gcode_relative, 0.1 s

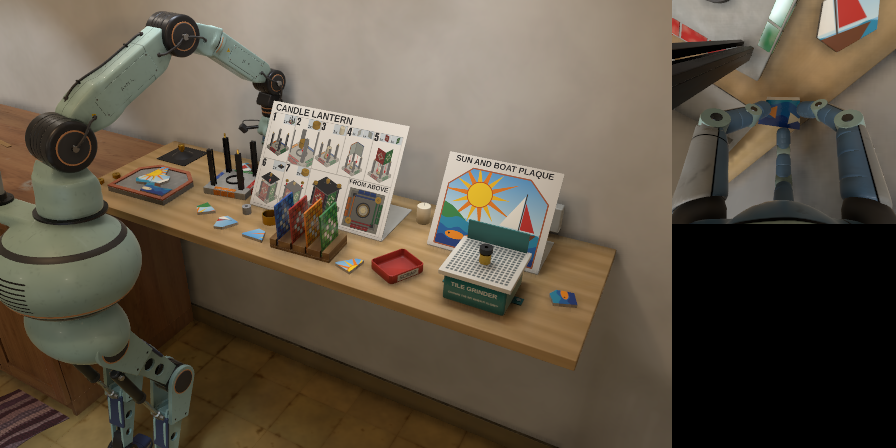R 584 -165 51, 1 -2 -100, 99 15 0, 33, tips 0 -26 146, 22 13 146, -20 11 145. Base. Camera -874 -1161 848, 76 41 -51, 47 -88 -2

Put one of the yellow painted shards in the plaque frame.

G91 G1 X-5.5 Y5.4 Z24.9 A0.0 B0.0 C0.0 S18.4
